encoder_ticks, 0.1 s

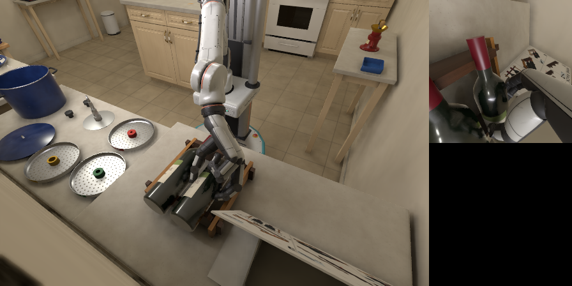R joints -28 26 82 8 33 -106, 745 364 85, 72 -16 -67, -5 96 -29, 63, tips 22 27 176, 34 113 178, 9 109 178, -14 58 82, -31 58 74. Torso joints 377. Base. Camera 1010 570 595, -58 -38 -72, -52 85 -3
1725,2343,2986,2141,2421,839,63,22,27,176,34,113,178,9,109,178,-14,58,82,-31,58,74,377,0,0,2048

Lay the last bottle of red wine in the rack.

1726,2339,2978,2133,2434,840,48,24,59,169,32,94,176,9,92,174,-15,60,80,-30,59,72,377,0,0,2048
